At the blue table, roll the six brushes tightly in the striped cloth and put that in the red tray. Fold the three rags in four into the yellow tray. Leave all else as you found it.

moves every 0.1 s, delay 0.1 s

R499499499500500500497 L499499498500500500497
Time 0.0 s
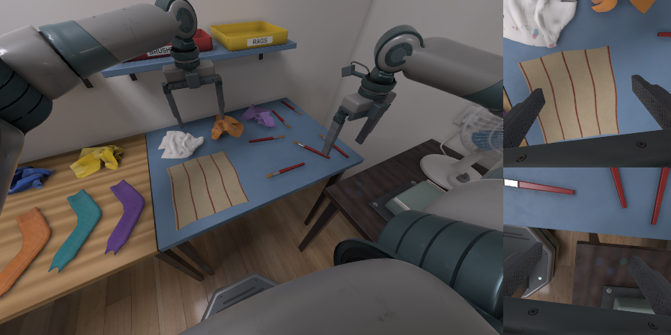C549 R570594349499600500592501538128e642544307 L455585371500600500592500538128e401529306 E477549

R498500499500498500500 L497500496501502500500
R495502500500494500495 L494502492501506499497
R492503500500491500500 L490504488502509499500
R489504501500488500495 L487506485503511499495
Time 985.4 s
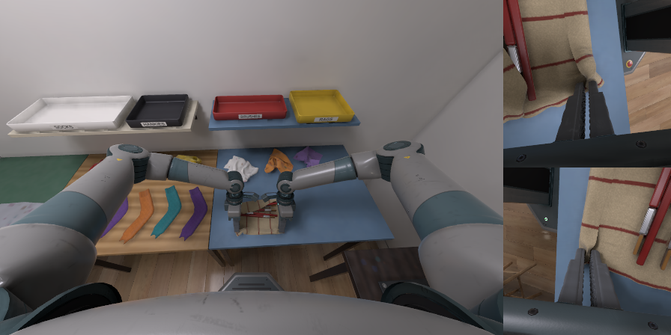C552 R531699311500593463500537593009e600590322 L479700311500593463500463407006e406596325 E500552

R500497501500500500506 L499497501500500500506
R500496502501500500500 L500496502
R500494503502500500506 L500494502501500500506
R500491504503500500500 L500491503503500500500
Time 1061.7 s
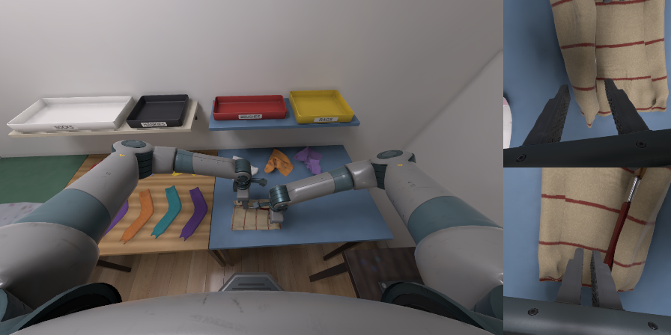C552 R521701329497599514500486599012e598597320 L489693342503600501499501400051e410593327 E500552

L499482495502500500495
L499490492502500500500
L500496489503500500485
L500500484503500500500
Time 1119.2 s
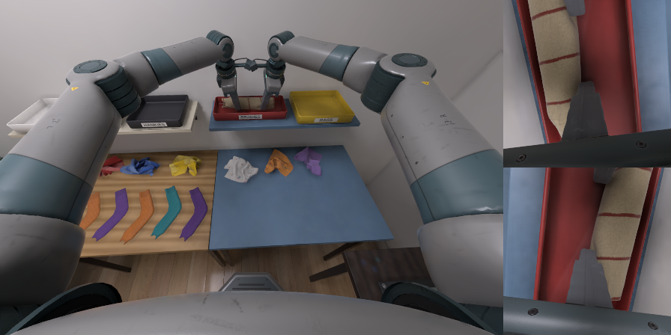C552 R510611420483596523496476597000e574544337 L481611419514596524504524403000e416547337 E500552

R500491489 L499491489
R500489490 L500488490
R500484491 L500484491
R501481492500500500519e500489499 L500480492500500500519
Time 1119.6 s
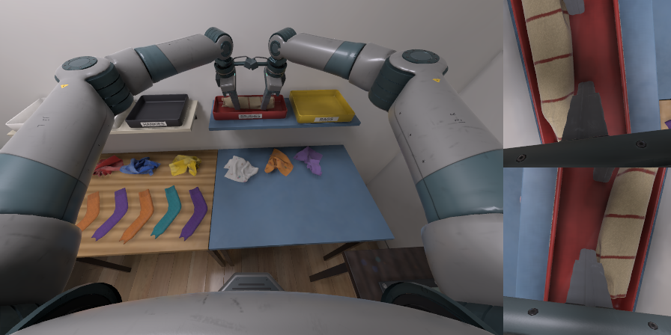C552 R510608417483596523496476597000e577542336 L481608415514596524504524403000e413545336 E500552

R504474493500500498500 L496475493500500501500
R508469495500500497538 L491470494500499502535
R511468495500501496500 L488468495500499504500
R512471496500501496500 L487471495499499504500
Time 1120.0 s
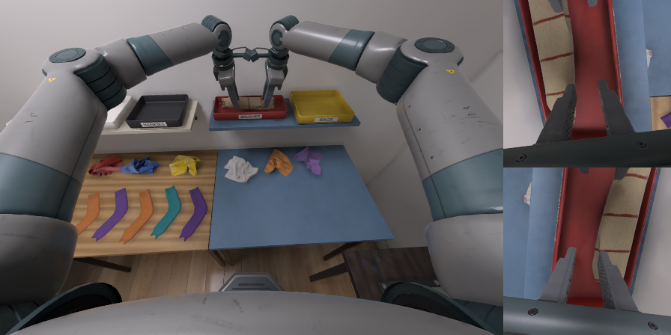C552 R511600415485596524495475597040e579537335 L480600413513596525504524403040e411541335 E500552

R509480497 L492480496
L496490498
L499497499
hold
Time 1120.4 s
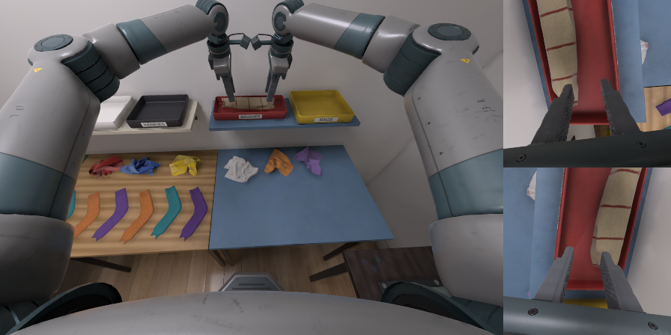C552 R515592414488596524495476597040e579532335 L476593413510597524504524403040e411536335 E500552

hold
R503497482496501498500 L498496483496497501500
R506494465491502496500e501492498 L497494467491493501500
R510491450487503494500e502488497 L495491452487490501500e494492498
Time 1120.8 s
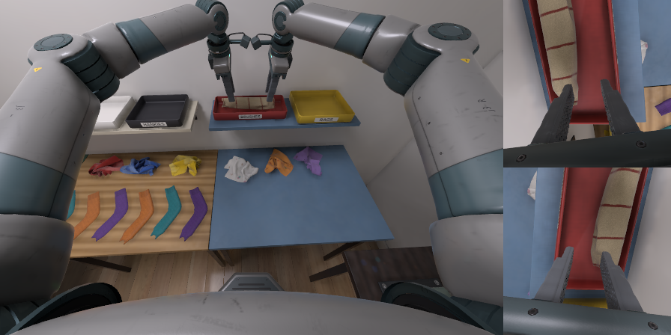C552 R515592413489597522496477597040e580532334 L476592411509597522505522403040e411536334 E500552

R512490442485504493500e503488496 L495490445485489501497e491492497
R513491442486504493500e507490496 L494491446486488500500e489494496
R513493447488503495500e512493495 L495494451488487499500e487497496
R514496457493503497500 L496498459492486498500
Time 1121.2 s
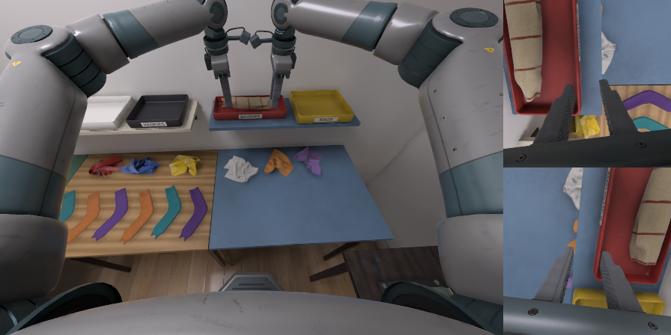C552 R519589394497600507499493600040e583527332 L475589394506599508518507402037e406533333 E500552

R514500464496503499500 L497502465496486498500
R515503470498503501500 L497507469498486498500
R515505473499503503500 L498511471499486498500
R516508476500503504500 L498515474500485498500
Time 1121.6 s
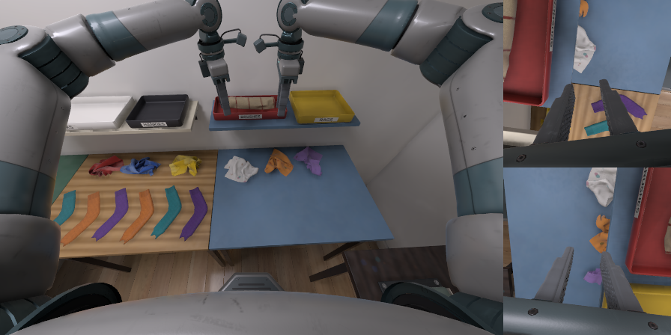C552 R524589381499600501502499600040e592526329 L473590381508600503535500406037e399533330 E500552

R517510477500504505500 L498517475500484498500
R517511479500504506500 L498520477500483499500
R517511480500504506500 L497523479501483499500
R517512481500504506500 L498524482501483499500e489509496
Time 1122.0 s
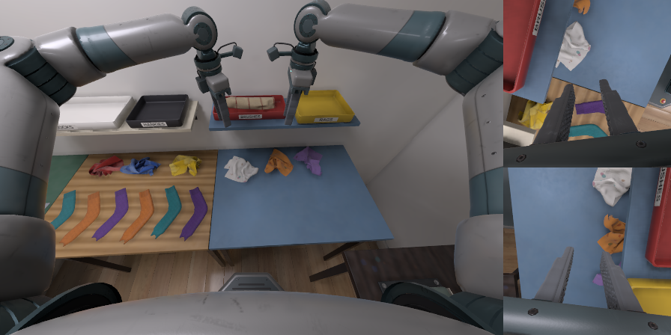C552 R530593373493600501507499600040e604529325 L472596372509599505553500415037e392536328 E500552

R517513481500504506500e530511484 L497525486501483498500
R517513481500504506500 L497525490501483498500
R516513482500504506500 L498525493501483499500
R516513482500504506500 L498526495501483499500
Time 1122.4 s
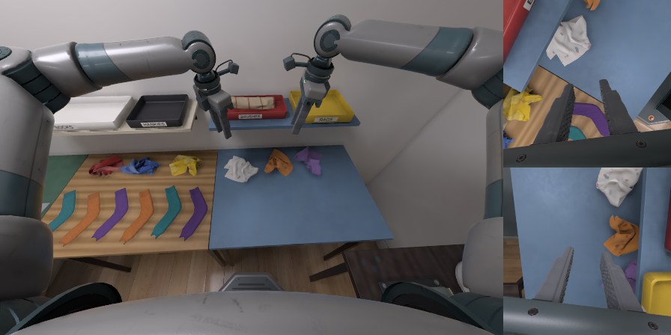C552 R536598366486599503512499599040e616533319 L471605367509599509570500428037e387539326 E500552

R516513483500504505500 L498526498501483499500
R516513483500504505500 L498528500502482499500
R516514483501503505500 L498530500502482499500
R516515483501503506500 L498532500503482499500
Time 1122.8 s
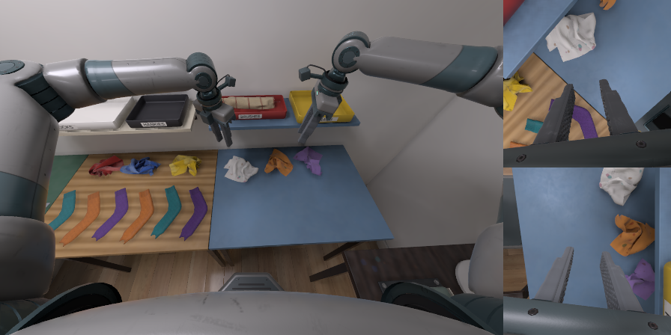C552 R542603361479598504517500599040e626538312 L471615367508599512584500445037e386544326 E500552

R516515484501504506500 L498534500503481499500
R516517484501504506500 L498535500503481499500
R516517485501504506500 L498536499503481499500e504519502
R516518485501504506500 L497537499503481499500
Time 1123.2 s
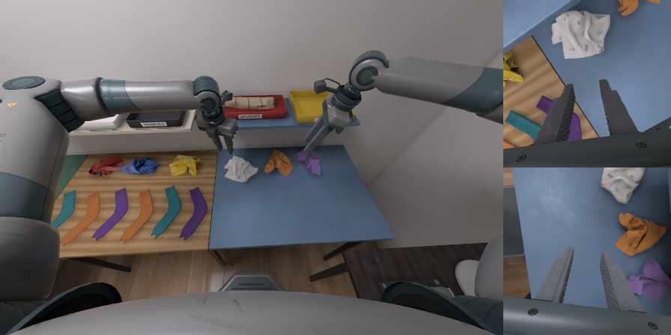C552 R548609355473596506522500598040e636543303 L470628367506598517594500467037e387552327 E500552

R515517486501504505500 L497537500503482500500
R515518485501504505500 L497538500503483500500
R514518487502504506500 L497537500503483500500
R514519487502504506500 L497537499502484499500
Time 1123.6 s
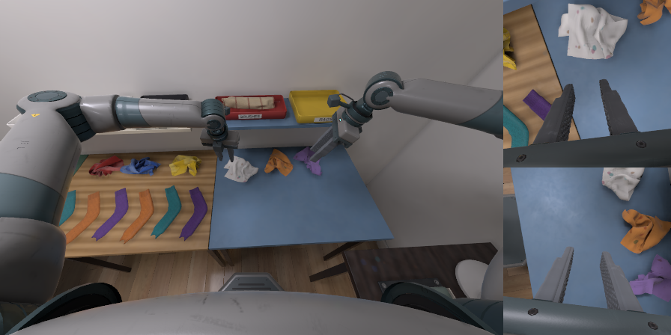C552 R553615350466594509527500596040e644549294 L469642368501598521599501489037e389560328 E500552

R513519488502504506500e516510474 L496536500502485499500
R512520488502504507500 L495537503502486500500
R512521488502504507500 L495538507502487500500
R512523488503504507500 L495541514502487500500e514525501
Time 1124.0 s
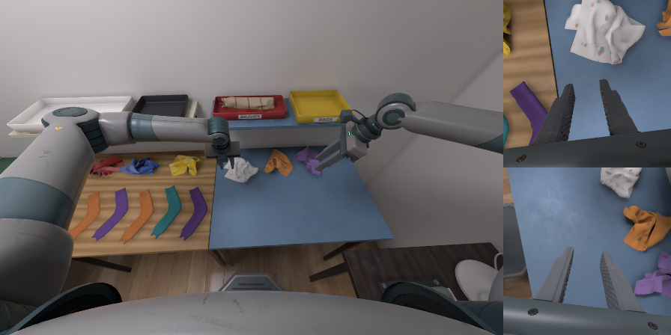C552 R558623346459590514532500595040e650553283 L468656368498597524600500509037e391570328 E500552

R513524488503504508500 L494542521502487500500e517524502
R512525489503504508500 L493542526502488500500
R512525490503505508500 L493541528502488500500
R510524490503504507500 L493539529502489500500
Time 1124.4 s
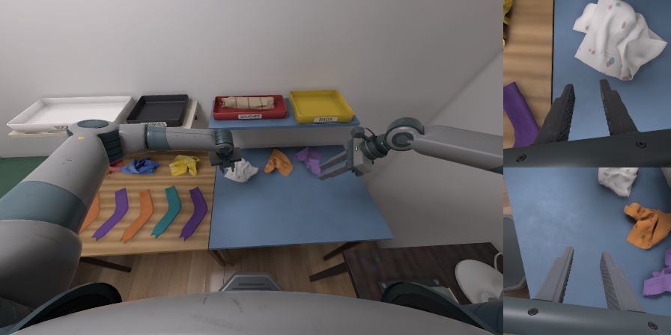C552 R563632343452586519537500593040e655557272 L466671375493597524597500525037e396578328 E500552

R509521491503504507500 L494535528502490500500
R507517493503503506500 L494529524501492500500
R506513494502503504500 L496522518501494500500
R503508496 L497512510
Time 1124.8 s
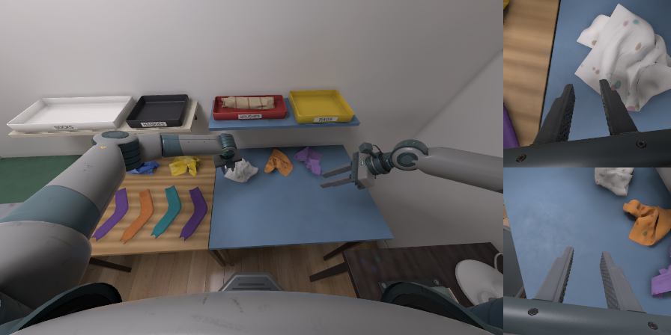C552 R567640340446580524541500591040e658560263 L464685386490596524593501538037e404587328 E500552

R501503497
hold
L499499500
hold
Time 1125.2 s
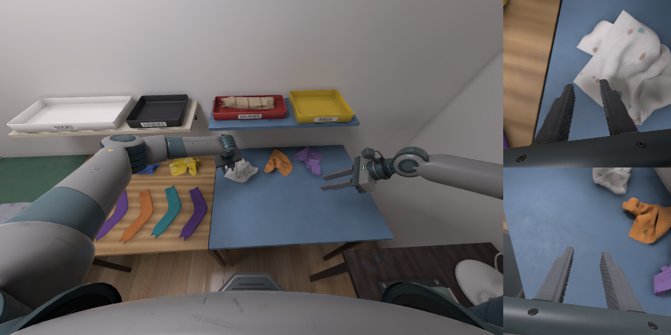C552 R568642339445579526543500590040e658561261 L464688388489596525592500540037e406589328 E500552

hold
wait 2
R497499499
L499499500
R497499499
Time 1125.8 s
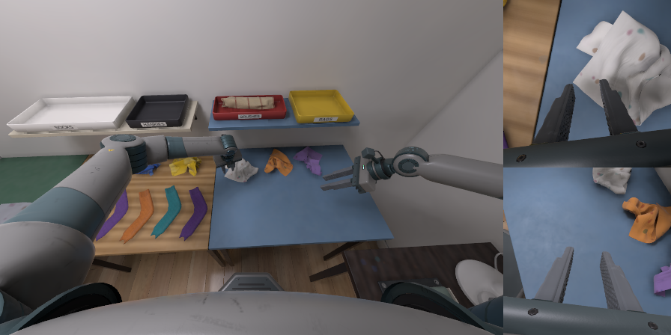C552 R568642339445579526543500590040e658561262 L464688389489596525592500540037e406589328 E500552

hold
L499499499
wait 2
L497508502500501500500e506502501
L496518506499503500500
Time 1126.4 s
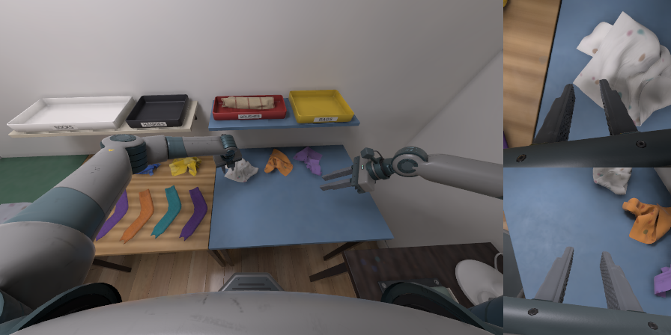C552 R568642339445579526543500590040e658561262 L464688389489596525592500540037e406589328 E500552

L495525508499504500500
L496526507499504499500
L496522505
L497516503
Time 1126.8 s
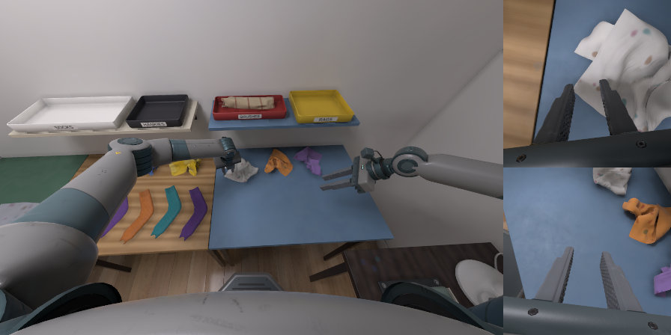C552 R568643339445579526543500590040e658561262 L463696391490597524593501536037e409593327 E500552

L498511501
L499508500
hold
hold
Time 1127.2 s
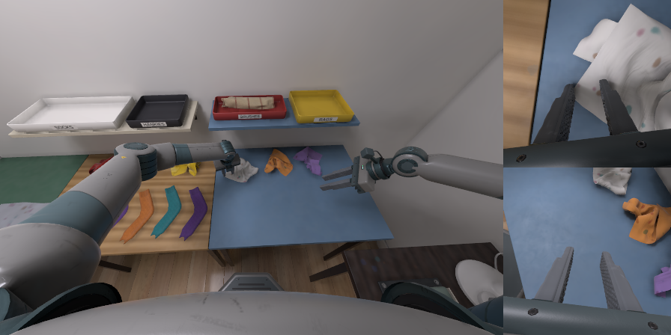C552 R568642339445579526543500590040e658561262 L462701393491597524593500536037e411596327 E500552

L499500499500500500497
L499500499500500500509
hold
hold
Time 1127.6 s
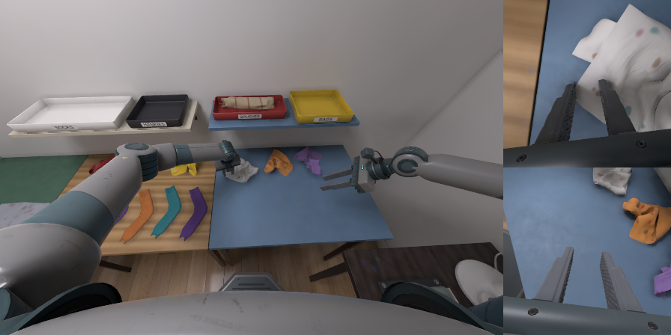C552 R568643339445579526543500590040e658561262 L462701393491597524594500535036e412596327 E500552

hold
L498500499500500500496
hold
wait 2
L499500499500500500496
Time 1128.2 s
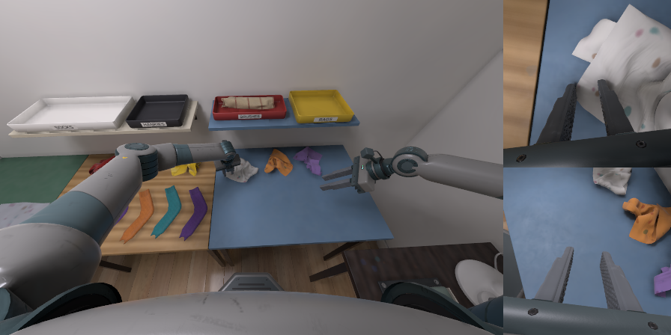C552 R568643339445579526543500590040e658561262 L462701393491597524594500535032e412596327 E500552

hold
hold
hold
L499500498500500500495
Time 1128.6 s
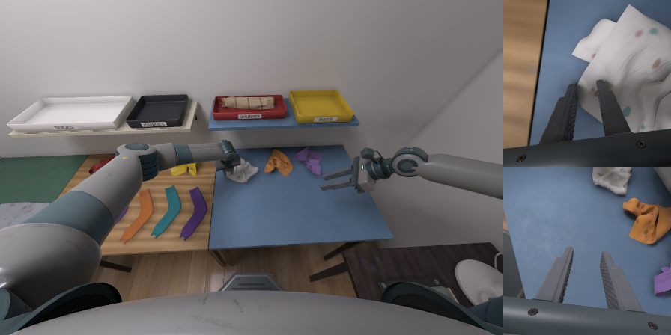C552 R568643339445579526543500590040e658561262 L462701393490597524594501535028e412596327 E500552

hold
hold
hold
L498500499500500500496
hold
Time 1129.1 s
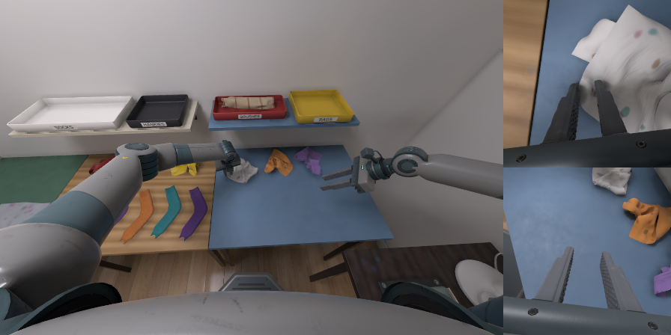C552 R568643339445579526543500590040e658561262 L462701393490597524594501535023e412596327 E500552

hold
hold
L499500499500500500496
hold
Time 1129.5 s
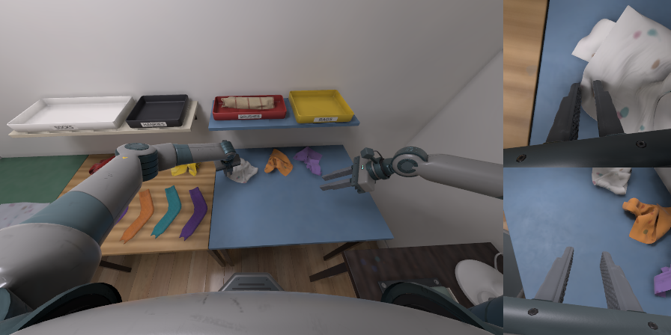C552 R568643339445579526543500590040e658561262 L462701393490597524594501535015e412596327 E500552

hold
hold
L499500499500500500496
hold
hold
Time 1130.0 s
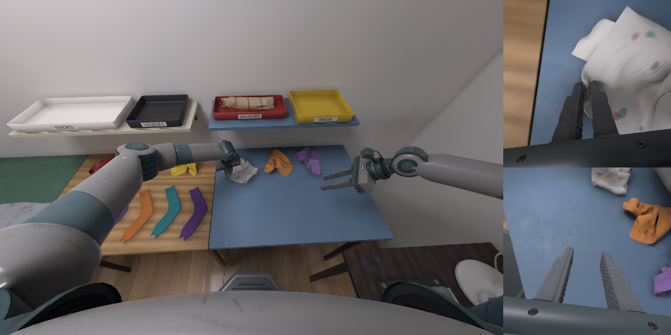C552 R568643339445579526543500590040e658561262 L462701393490597524594501535011e412596327 E500552

hold
L499500499501500499494
L499500499501500499494
L498500499500500500500
hold
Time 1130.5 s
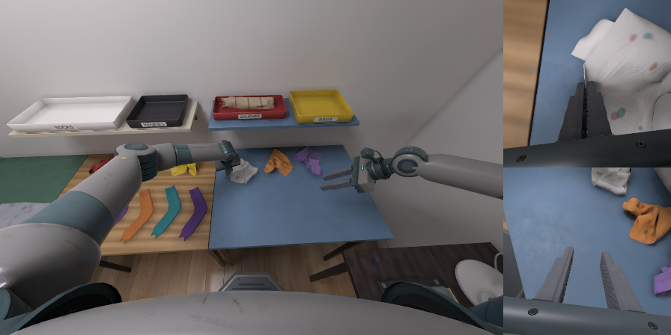C552 R568643339445579526543500590040e658561262 L462701393491597524594500535003e411596327 E500552

L499500499
hold
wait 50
R498498499501500501500 L499496495
R497498499501500502500 L500491491
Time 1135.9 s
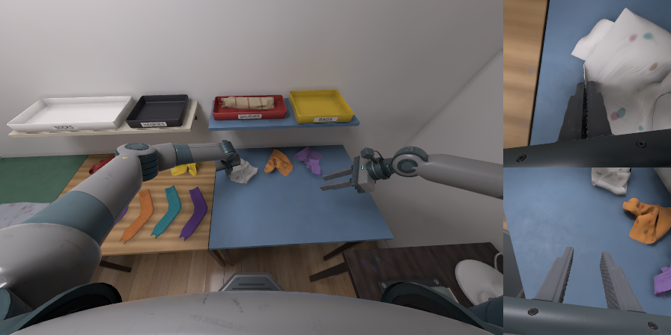C552 R568643339445579526543500590040e658561262 L462701393490597524594501535003e412596327 E500552

R496499499501500503500 L500486488e491490502
R494499499501500503500 L501481485
R493500499502500503500 L502477481
R492500499502500504500 L503474476499499499500
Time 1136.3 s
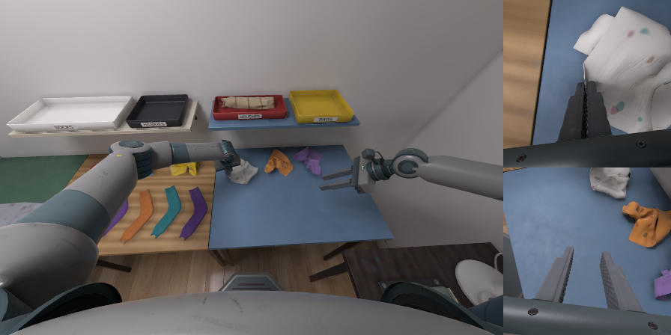C552 R567642339442577527543500591040e659561261 L462697389490597524594501535003e408593327 E500552

R489501498503499505500 L504469472498498499500
R487501498503499506500 L504465469497497499500
R486501498503499507500 L505463467496496499500e486481502
R486502499503499507500 L505461468496496499500
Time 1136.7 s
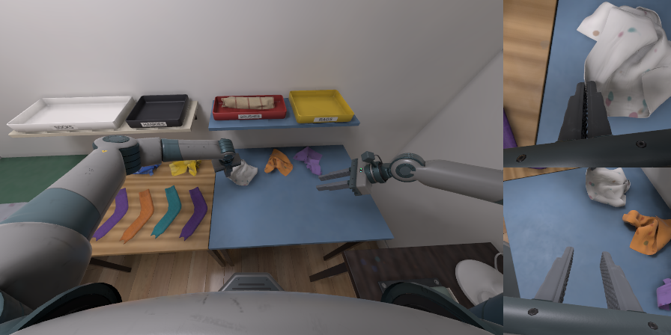C552 R564643339438573529542500591040e658563261 L464687380491597522593500537003e401588327 E500552

R485501499503499506500 L506462471496497499500
R485501499503499506500 L505462474497497499500
R484500498503499505500e496504509 L505462476497498499500
R484500498502499505500 L504462477497498499500
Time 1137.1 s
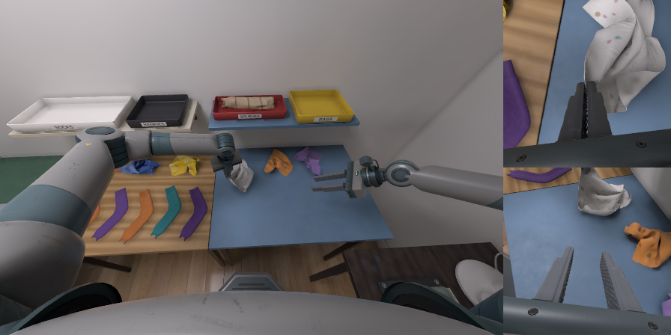C552 R559644339432566530540500591040e658565262 L466673370491598518591500541003e396581327 E500552

R483500498502499506500 L505462477497498499500
R482500497502499506500 L505462478498497499500e495480503
R482500497503499506500 L505461480498498499500
R482500497503499505500 L505460481498498499500
